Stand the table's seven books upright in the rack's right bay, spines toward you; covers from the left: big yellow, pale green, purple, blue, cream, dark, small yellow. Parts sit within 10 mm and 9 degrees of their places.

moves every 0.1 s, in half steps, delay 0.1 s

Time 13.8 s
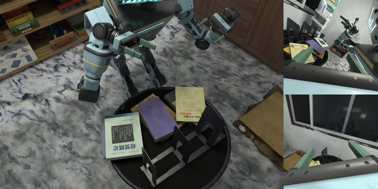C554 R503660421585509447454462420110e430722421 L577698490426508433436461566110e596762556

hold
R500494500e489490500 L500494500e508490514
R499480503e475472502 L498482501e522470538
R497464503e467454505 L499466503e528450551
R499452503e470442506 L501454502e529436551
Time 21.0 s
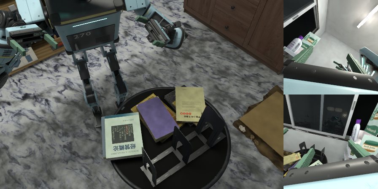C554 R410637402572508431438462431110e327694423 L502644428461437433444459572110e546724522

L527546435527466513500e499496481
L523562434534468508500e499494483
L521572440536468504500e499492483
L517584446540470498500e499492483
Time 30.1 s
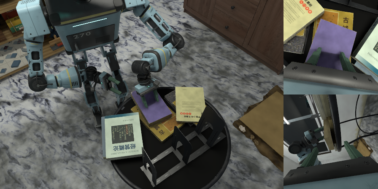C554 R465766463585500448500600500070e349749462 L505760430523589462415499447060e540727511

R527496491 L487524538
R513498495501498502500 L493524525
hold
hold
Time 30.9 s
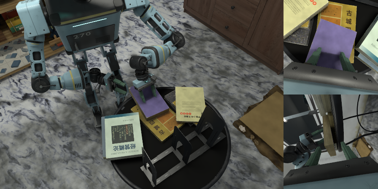C554 R474765460587500451499600500044e355749460 L503758437522590463415499447063e541726513

R545496477 L521440530489498515500
R544498475 L532458545485496521500
R544498475 L537478554481496527500
R540500477 L539488558479496528500
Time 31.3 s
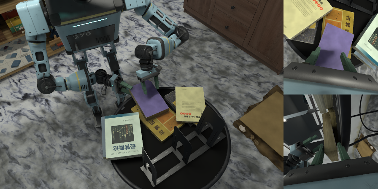C554 R482764455587500451499600500042e363748458 L508749444512589455417484446066e551720530

R533502480502500499460 L540488555477496529500
R519502488502500499460 L539486549478496526500
R507500497500500500463 L542486543480496525500
L536488535483498522500
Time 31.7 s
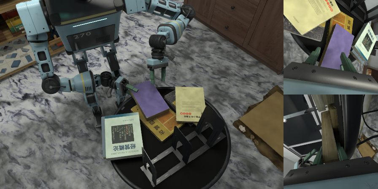C554 R488764452587499451501600500036e367748458 L517746456496581441425458448066e561696557

L524492527487498516500
L512496514
hold
hold
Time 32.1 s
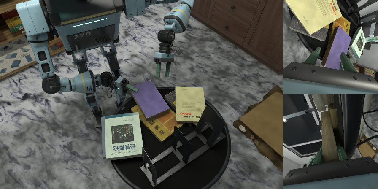C554 R488764452587499451501600500036e367748458 L522744461490575435430448451066e562679561

R500478500 L491500495494500507500
R499456498501498502500e493488479 L479500491490498513500
R493446488499490498500 L469500487486498519500
R486446477495482493500 L459500484481498523500
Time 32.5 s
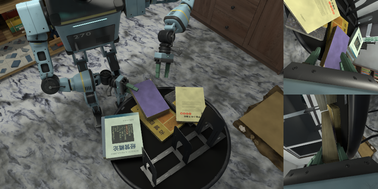C554 R488759452588504453497600502036e365745453 L519744460485571431434441453066e562681562

R477458466495474493500 L455498484478496524500
R471464462497468493500 L450498488478496526500e486556514
R468470459498466494500 L448498489479496528500e480570519
R469470461498466494500 L451498490478496526500
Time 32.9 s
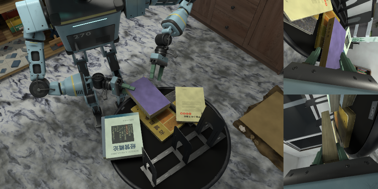C554 R482752445596503474498600501036e353735440 L509744457475555421449423462066e559693564

R474474468500472494500 L460496493482496520500
R480480478500482494500e470492500 L471498497489498515500
R484484483498486494500e481484491 L473498498490498513500
R486482482498484494500e492462469 L473498498488498513500
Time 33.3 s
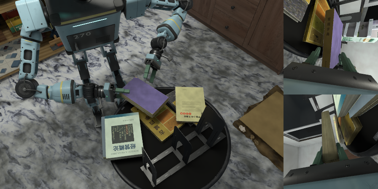C554 R477748439600502495498600501036e346729436 L501744455470542414462412471066e553705568

R483478479500482494500 L472498494486498514500
R478476479501478493500 L471498492487496516500
R476474473500474494500e518396434 L466498492486496519500
R470474469500468494500 L460496493481498523500
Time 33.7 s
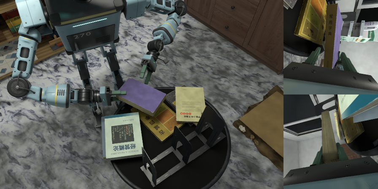C554 R472746434599502510498600500036e347709422 L494743454468529410473406479066e544718572

R467472466500466494500 L456496492480498525500
R463472463500464496500 L455496490480496525500
R464472465502466495500 L459496491479496524500
R473476472502474495500 L467498494484498519500
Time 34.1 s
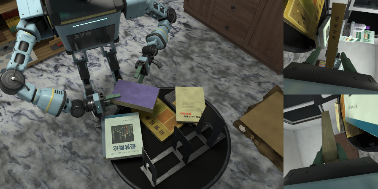C554 R464741426593503536497600499036e354689414 L485743452467509406491401493066e528733576

R482484482501484493500 L477500497490498513500
R490488491501492493500 L488498498494498507500
R496492495502496495500 L496498500
hold
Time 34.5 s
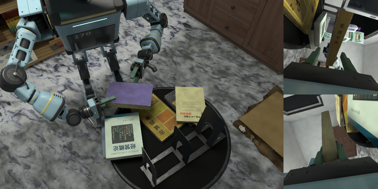C554 R461739422588503547498600499036e357686413 L481743451468500405500400500066e521737576

hold
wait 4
R501494502
hold
hold
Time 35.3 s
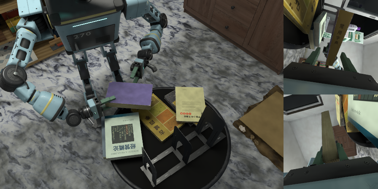C554 R461739422588503547498600499036e357686413 L481742451468500405500400500066e521737576

R498494501503500492500
hold
L498498496
R500496500502500495500 L492488482498500501500
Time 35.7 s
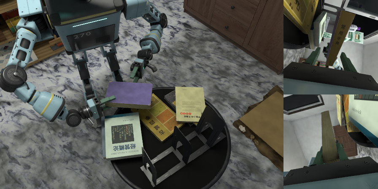C554 R461739422588501547499600499036e357686413 L481742451468500405500400500066e521737576

L488478466
L483482453
L481490447
L483496449
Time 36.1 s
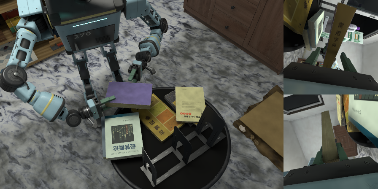C554 R461739422588501547499600500036e357686413 L477739441468499405500400501066e521742565

L484498457
L490500476
hold
hold
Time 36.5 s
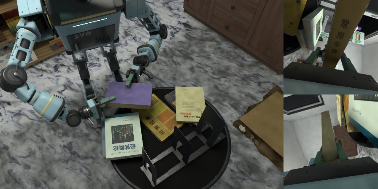C554 R461739422588501547499600500036e357686413 L475739435468499405500400501066e521745558

L501500502500500500460
L500500500500498500460
L500500500500498500460
L500500500498500501460
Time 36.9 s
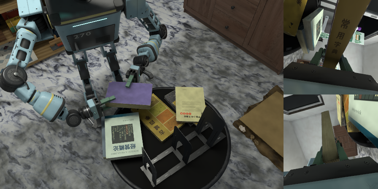C554 R461739422588501547499600499036e357686413 L475739435469499405500400501036e520745559

L500500500500500500464
L500500500500500500500
hold
L500500500
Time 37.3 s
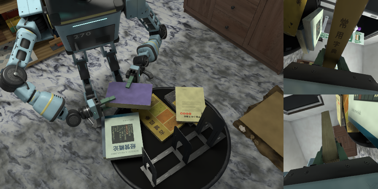C554 R461739422588502547499600499036e357686413 L475739435468499405500400501036e520745558

R501494502
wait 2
R501496502501500497530
hold
L497496499
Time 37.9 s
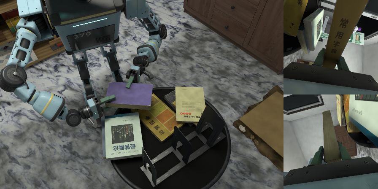C554 R461738422588501547499600499060e357686413 L475740435469500405501400500036e520745559

hold
hold
hold
R490502496
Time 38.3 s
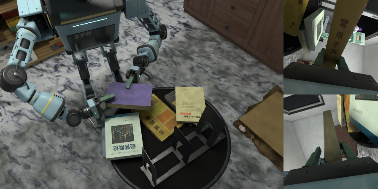C554 R461738422588500547500600500066e357687413 L475739434469500405500400500036e520745558

R470502484 L500494500
R446500473 L500490496498500494500
R426500463 L504482488499500487500
R426506472500508500500 L506472478498500479500
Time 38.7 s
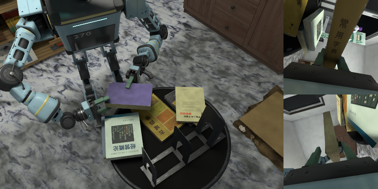C554 R450738416588500547500600500066e351685414 L476738433469502405496400499036e522744556

R438514491500522500500 L509466470499500470500
R453518511500530500500 L512458467501500465500
R465520521500534500500 L514454466500500463500
R473522524500536500500 L515458463498500464500
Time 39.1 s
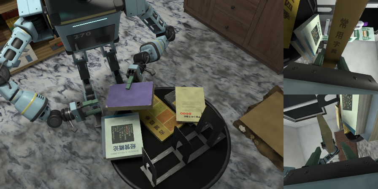C554 R439742417596500528500600500066e334687419 L478730426470513405471404496036e534739542

R473524524500536500500 L515462463498498464500e531474433
R473522524500534500500 L515468463500494463500e519478436
R473522524500534500500 L515476463501492465500e510482440
R471522525500536500500 L518486465501490465500e497488445
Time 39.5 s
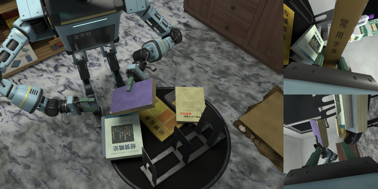C554 R434747422600500502500600500066e320696428 L481724418479523405446416492036e540733528

R469524526500536500500 L517498467501488465500e489498453
R469522526500534500500 L517502467500486468500e484502455
R469522526500534500500 L519504466500484468500e480504456
R469522526498536501500 L517504467500484468500e477504460
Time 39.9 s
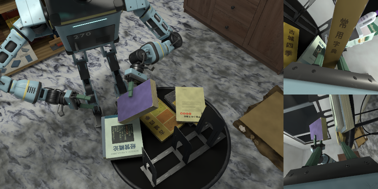C554 R427751428597500476500600501066e312705439 L485725410496529405428433483036e537733517

R469524526498536501500 L517506467502484467500e476502458
R469522526498534501500 L518506469502484467500e476500458
R469522526500534500500 L518506469502484467500e477500460
R472518522500528500500 L518504469500484468500e477496460
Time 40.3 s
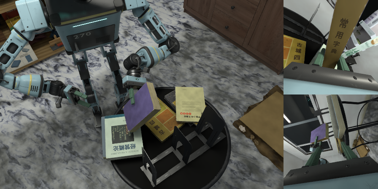C554 R421756433587500451500600500066e310713445 L489728403515531406416454471036e532733508

R481514517500520500500 L518504469500486468500e476496462
R489508509500512500500 L518504469502486467500
R494504507500506500500 L516504470502484467500
L516502470502484467500
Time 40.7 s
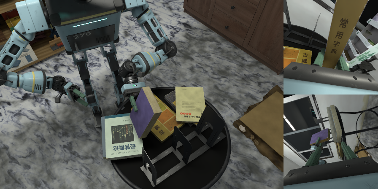C554 R418758436581501442500600501066e310717448 L493730396534528410412477459036e527732499

R499500503500502500500 L514502471502484467500
L514500475501488471500
L508498484501492480500
L505496491499494487500
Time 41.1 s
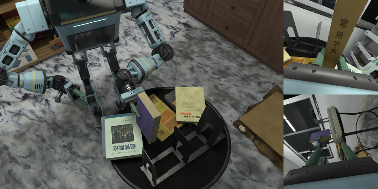C554 R418758436581501441500600501066e310717448 L496731390547522415413497451036e522730493

L503498497497496493500
L501498497
L500496500498500496500
hold
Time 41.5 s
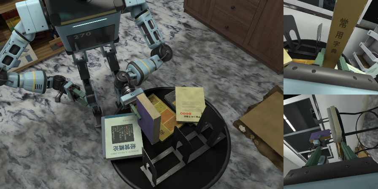C554 R418758436581501441500600501066e310717448 L497731389550521416414500449036e521730492

hold
L500496500
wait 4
L499494503
hold
hold
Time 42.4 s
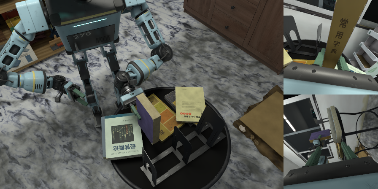C554 R418758436581501441500600501066e310717448 L497731389550521416414500449036e521730492

hold
L511498485494500496500
L523500467493500494500
L530506453
L532510446
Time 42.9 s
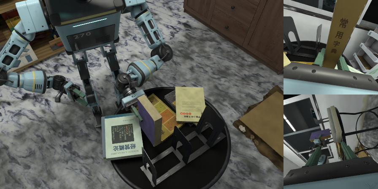C554 R418758436581501441500600501066e310717448 L500732384550519415414501449036e521729490

L534516445
L532520446
L532526446
L532526446
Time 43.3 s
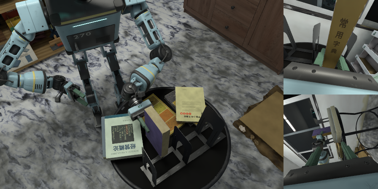C554 R418758436581501441500600501066e310717448 L508737372550519415414501449036e518726485

L532524446497500497500
L530524447
L527520454
L520516466
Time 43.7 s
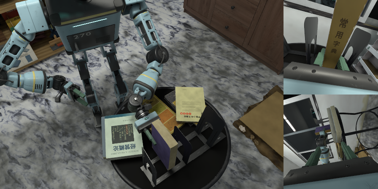C554 R418758436581501441500600501066e310717448 L515744360550518415414501449036e512722478

L511506480
L505500491
hold
hold
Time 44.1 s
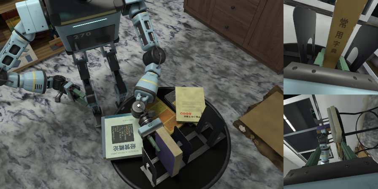C554 R418758436581501441500600501066e310717448 L517746356550518415414501449036e510721476

L498496501
hold
hold
L500502500498500501500
L501508502500500500500
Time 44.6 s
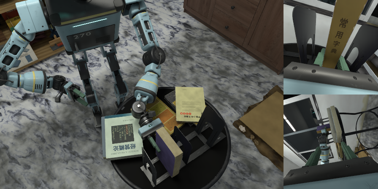C554 R418758436581501441500600501066e310717448 L517747356550519415414500449036e510721476

L502510504502500499500
L501510502503500503512
L501506502
hold
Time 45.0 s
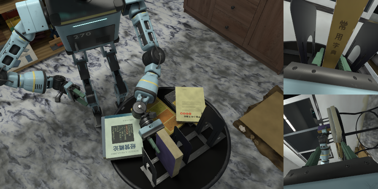C554 R418758436581501441500600501066e310717448 L517748356549522416414500449048e509721476

hold
L499502503
L489502520
L477500540
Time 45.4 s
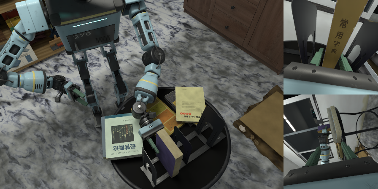C554 R418758436581501441500600501066e310717448 L516749358549521416414500449048e510722477

L469498560502500499500
L463492574e538526545
L469478582503500501500
L477466585506500504512
